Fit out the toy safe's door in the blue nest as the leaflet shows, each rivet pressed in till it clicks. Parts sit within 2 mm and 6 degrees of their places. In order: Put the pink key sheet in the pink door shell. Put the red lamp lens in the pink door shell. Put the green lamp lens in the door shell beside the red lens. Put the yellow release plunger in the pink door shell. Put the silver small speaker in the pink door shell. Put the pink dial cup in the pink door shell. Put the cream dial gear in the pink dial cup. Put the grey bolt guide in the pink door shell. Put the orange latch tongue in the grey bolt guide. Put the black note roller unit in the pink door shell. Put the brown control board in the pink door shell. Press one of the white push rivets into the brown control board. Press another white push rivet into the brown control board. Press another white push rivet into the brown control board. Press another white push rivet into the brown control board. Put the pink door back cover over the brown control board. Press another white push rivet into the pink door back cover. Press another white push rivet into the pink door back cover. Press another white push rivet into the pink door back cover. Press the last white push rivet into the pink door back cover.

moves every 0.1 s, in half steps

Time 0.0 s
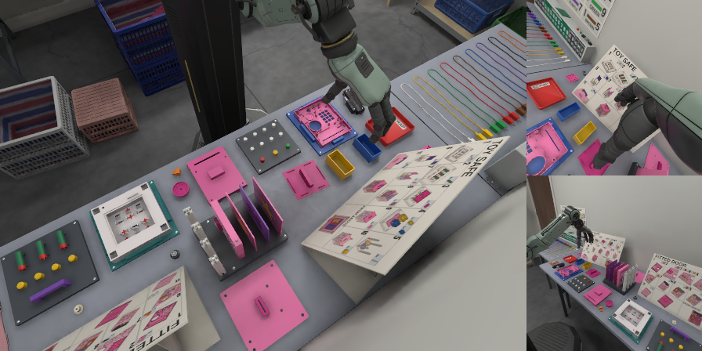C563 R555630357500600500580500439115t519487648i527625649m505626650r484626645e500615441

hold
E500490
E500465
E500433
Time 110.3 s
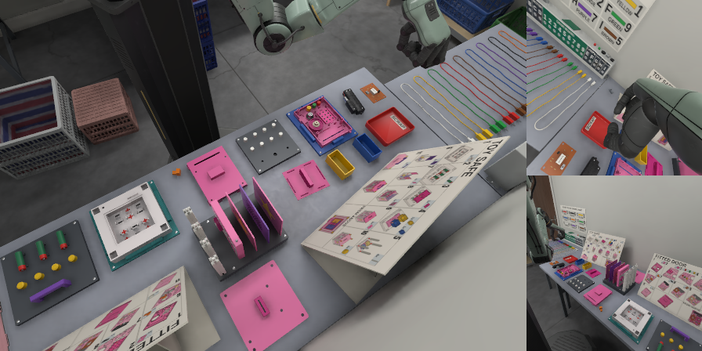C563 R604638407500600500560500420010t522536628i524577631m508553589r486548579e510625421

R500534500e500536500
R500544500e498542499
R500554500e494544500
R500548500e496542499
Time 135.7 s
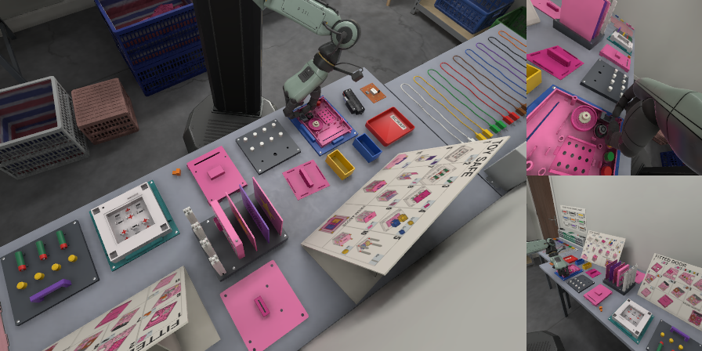C563 R533684399502600494409499458002t522540629i525569631m508554576r486552568e488605463

R499502501t501506497i500496498
R499500501t500502499i500498499
R499496501t500499500i500501500
R500494500
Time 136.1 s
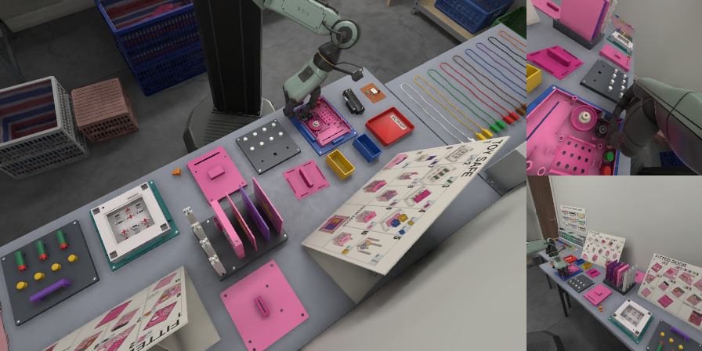C563 R533684399502600494409499458003t522540629i524569631m508554576r486552568e488605463

R500488500t500498500
R500482500t500497500i499505500m500499504r500498504
R500478500t500498500m500500507r500497507
R500474500t501500500m500500507r500497508
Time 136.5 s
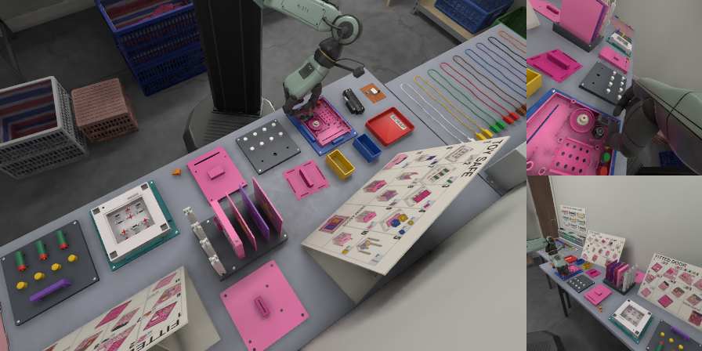C563 R533680399502600494409499458007t522537629i524573631m508553580r486550571e487605463

R500470500m500500507r500499506
R499470499m500499506r500500505
R499482499m500500503r500500503
R500496500m500500502
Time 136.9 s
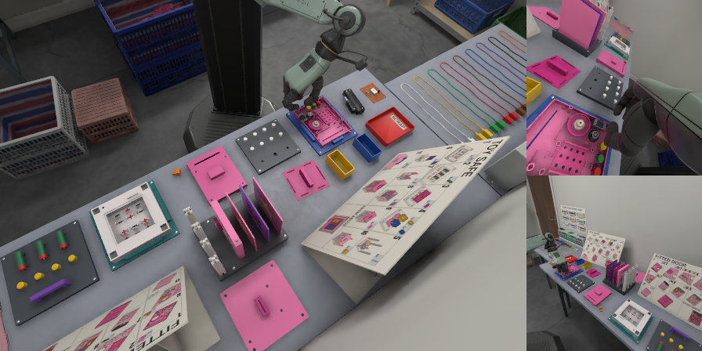C563 R533674399502600494409499458007t522538629i524574631m508553588r486549579e486605464

Rm500500502r500500501
hold
R499500499t500501500i500499500
R483498491500502500500
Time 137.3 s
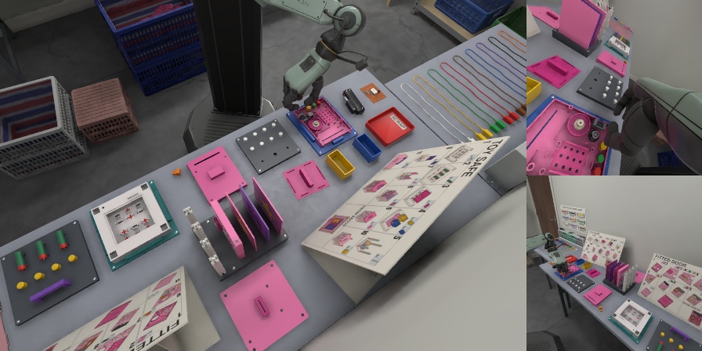C563 R533674399502600494409499458006t522538629i524574631m508552589r486549580e486605464

R465498483500504500500
R446500473500506500500
R429500464501508501500
R420500457501512501500
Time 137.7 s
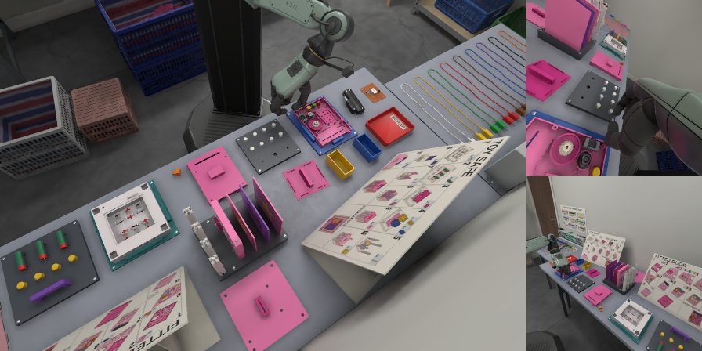C563 R522674393501600495407499462005t523539629i524574631m508552589r486549580e481606464

R414500454500512500500
R412500454500512500500
R413498452501512501500
R413500452500512503500
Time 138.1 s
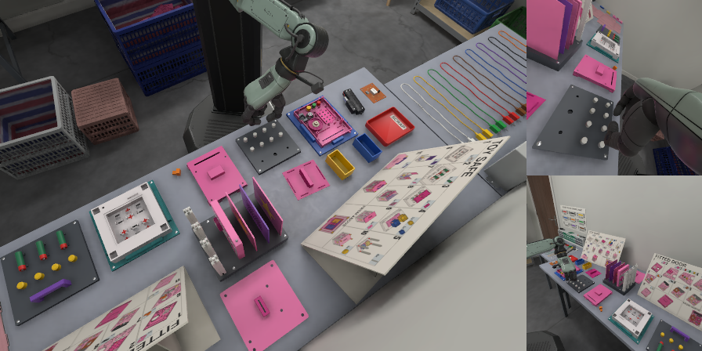C563 R502674383501600497404500471005t523539629i524574631m508552589r486549580e476607464

R410500452500512503500
R410500452500512503500
R413498452500512503500
R413498452501512501500
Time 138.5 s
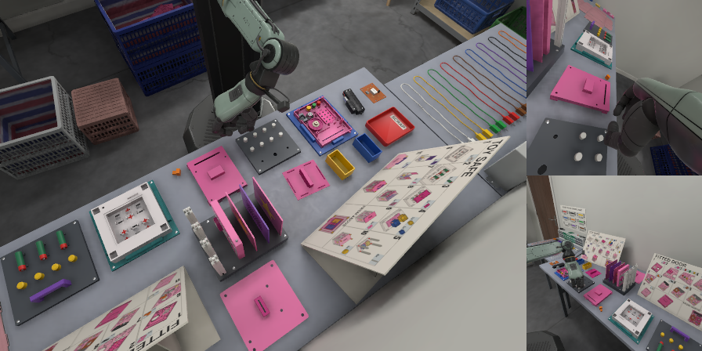C563 R482674373501600498402500480005t523539629i524574631m508552589r486549580e473607461

R412500451501512501500
R412500451499512501500
R412500451500512503500
R412498451500512503500
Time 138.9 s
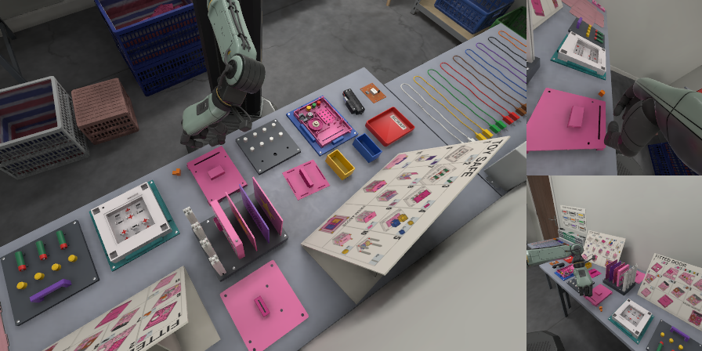C563 R462674363501600499401501489005t523539629i524574631m508552589r486549580e471605453

R413498452500512503500
R424500458500510503500
R439502466499508501500
R461508478499506501500
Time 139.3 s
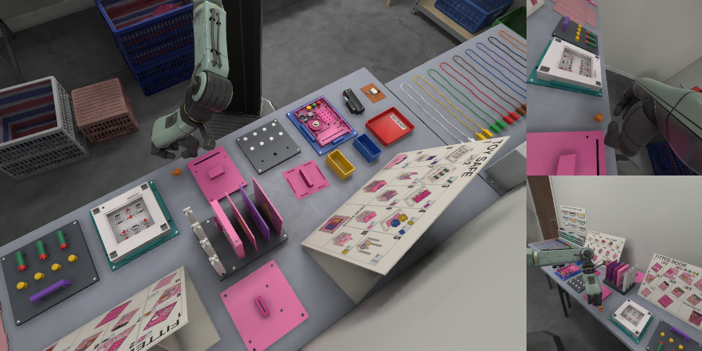C563 R445675354501600500400501497005t523539629i524574631m508552589r486549580e468603444

R481512488
R493508495
R499504499
R500500500500500500500
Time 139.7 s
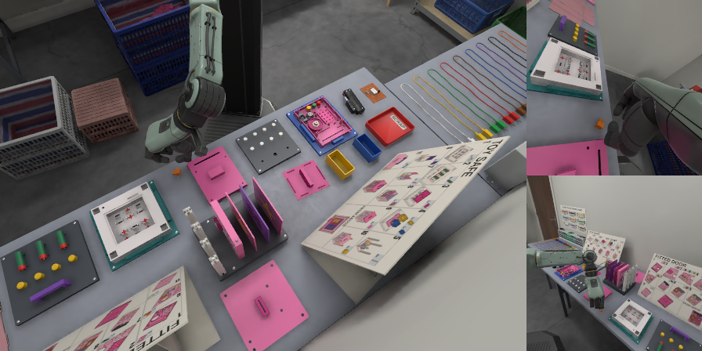C563 R442676352500600500400500498005t523539629i524574631m508552589r486549580e468602441

hold
R500502500
R502510496
R503518492
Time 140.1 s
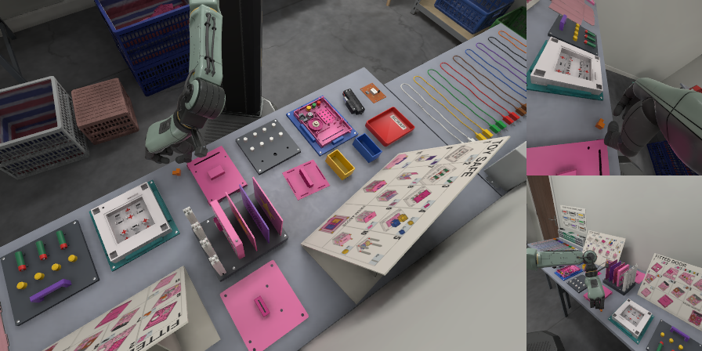C563 R442677352500600500400500498005t523539629i524574631m508552589r486549580e468602441

R503526492
R502530490
R500530494
R501524499
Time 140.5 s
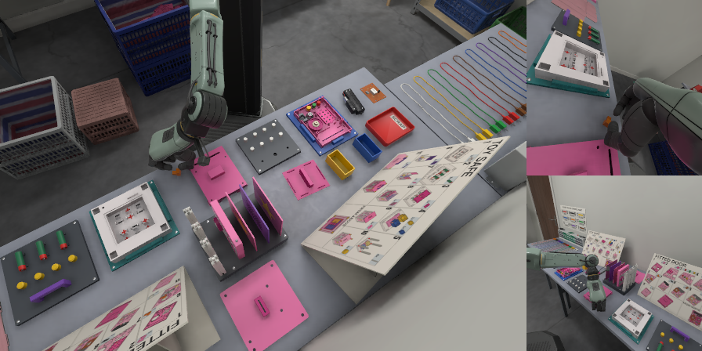C563 R443684350500600500400500498005t523539629i524574631m508552589r486549580e468600437

R500518500
R500512500
R500506500
hold
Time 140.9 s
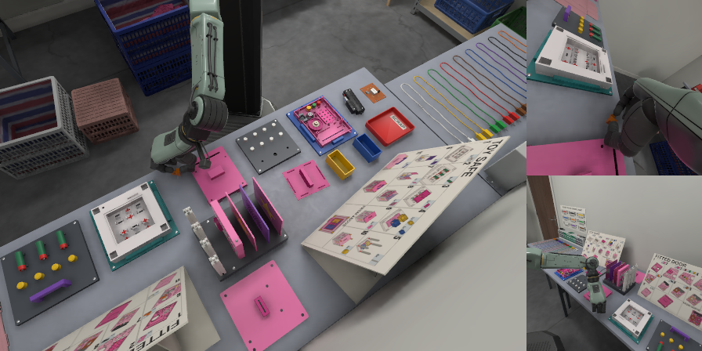C563 R443687350500600500400500498005t523539629i524574631m508552589r486549580e468600436

hold
hold
Rt500503500i501496500
Rt500504500i501495500
Rt500504500i501495500
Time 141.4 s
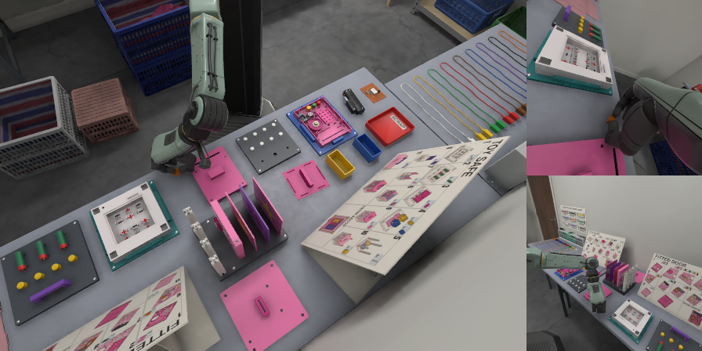C563 R443687350500600500400500498000t523541629i525570631m508552589r486549580e468600436

Rt499504500i500495500
Ri500495500
Rt500499499i500500499
Rt501501498i501498498m500500499r500500499
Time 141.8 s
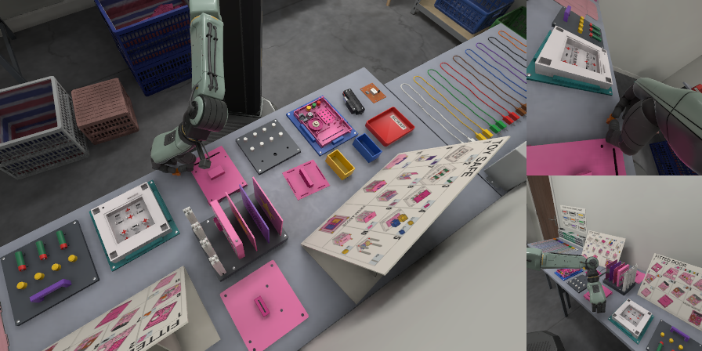C563 R443687350500600500400500498000t522543629i525567631m508552589r486549580e468600436

Rt501503498i501497498m500500497r500500497
Rm500499496r500500496
Rt500504498i500496498m500500496
Rt500506498i500495498m500500496r500500497
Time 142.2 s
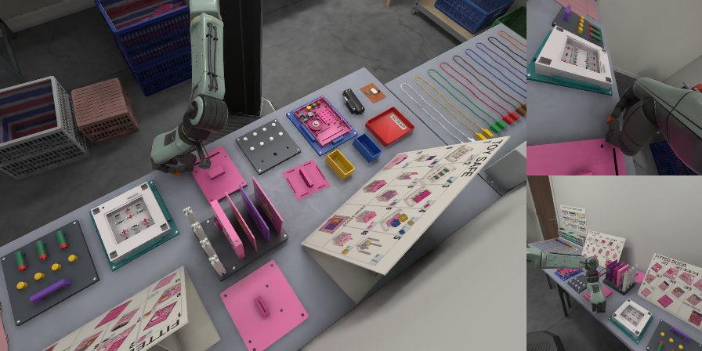C563 R443687350500600500400500498000t522543629i525567630m508552585r486549576e468600436

Rt501506497m500500496r500500497
Rt501507497i501494497m500500496r500500497
R500494500m500500496r500501497
R500484500
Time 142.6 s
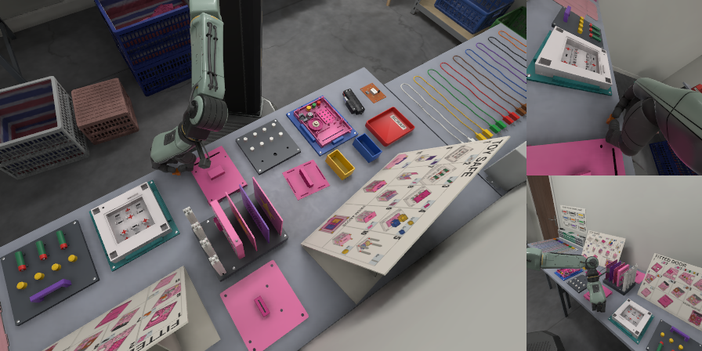C563 R443686350500600500400500498000t522543629i525567631m508552580r486549572e468600436

R506468503m500500497r500501497
R515450508500498500500
R536448519500494500500m500501497r500501497
R565460536501490501500
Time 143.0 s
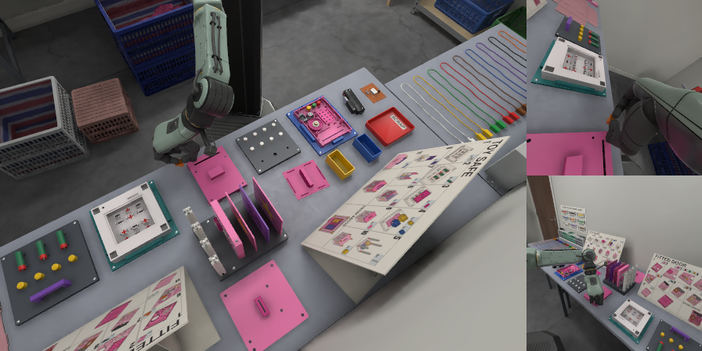C563 R449676353500600500400500495000t522543629i525567631m508553577r486551569e469602442

R586474544501486501500
R594488547501486499500
R595498548501486499500
R594500550501486499500
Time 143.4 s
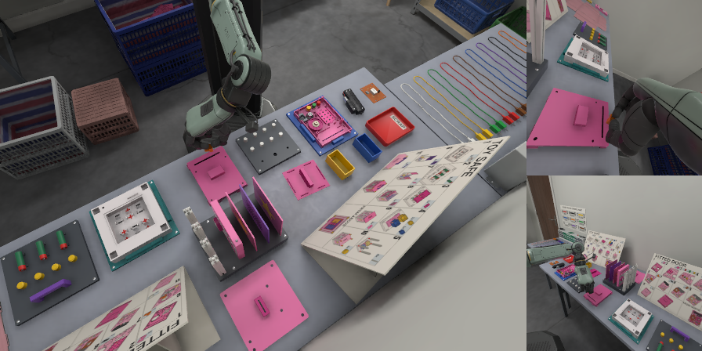C563 R470673363499600500401499485000t522543629i525567631m508553576r486551568e473605453

R594500550501484499500
R594498550501484499500
R594498550501486499500
R595498548501486499500
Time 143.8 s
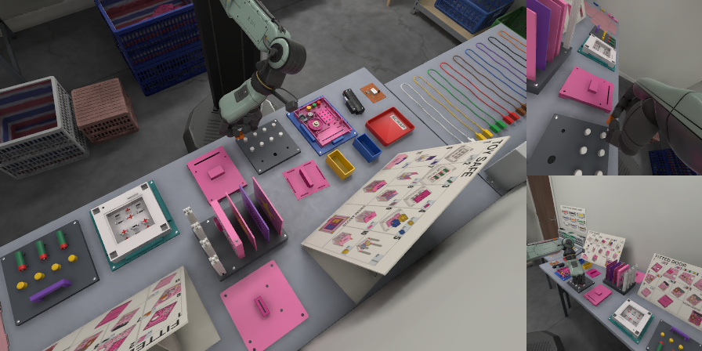C563 R491672374499600500404499474000t522543629i525567631m508553576r486551568e475606459

R595500548501484499500
R594500550503484497500
R594498550502486496500
R597498550500486497500
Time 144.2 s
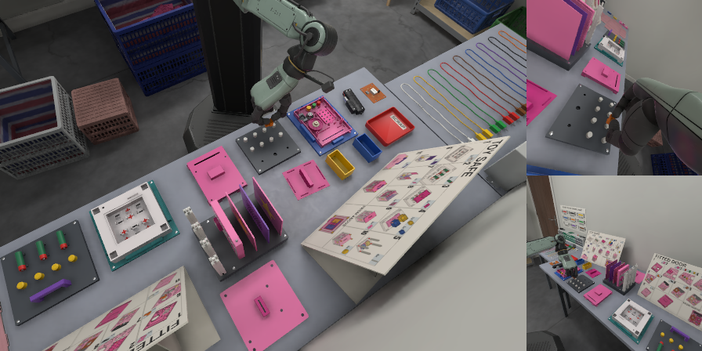C563 R512672385500600499407499463000t522543629i525567631m508553576r486551568e479606462

R597500550501486499500
R595502548501484499500
R586508544503486497500
R566518534503490497500
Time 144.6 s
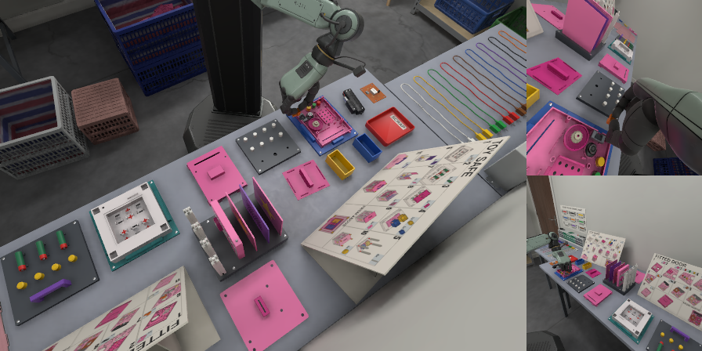C563 R531673394500600500412500453000t522543629i525567631m508553576r486551568e486605462

R544524522501494499500
R519524509
R504516502
hold
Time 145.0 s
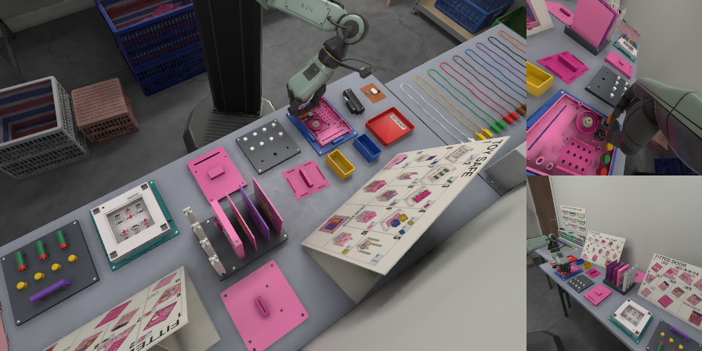C563 R535678396500600500412500452000t522543629i525567631m508553576r486551568e489604461

hold
R500500500
hold
R500502500
R500504500499500496500
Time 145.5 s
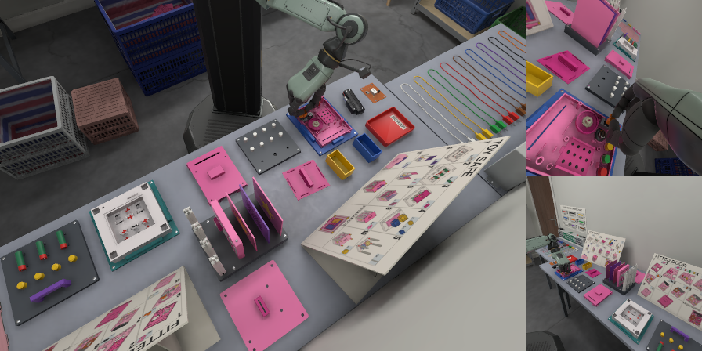C563 R535678396501600500412501452000t522543629i525567631m508553576r486551568e489604461

R500504500
R499506501497500497500
R500506500
hold
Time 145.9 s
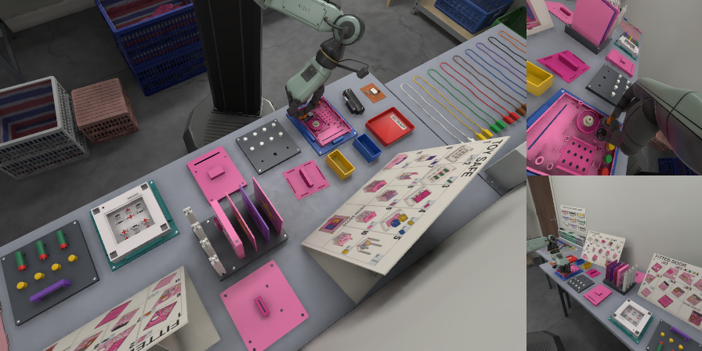C563 R535679396503600499412502452000t522543629i525567631m508553576r486551568e488605462

hold
hold
R501504501
R501510501500502500500
R500512500
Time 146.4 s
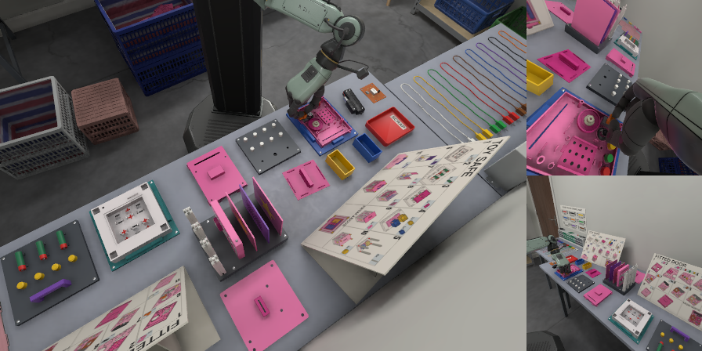C563 R536680396503600498412502452000t522543629i525567631m508553576r486551568e489605462

R500510500
R500508500
R500506500500502500500
hold
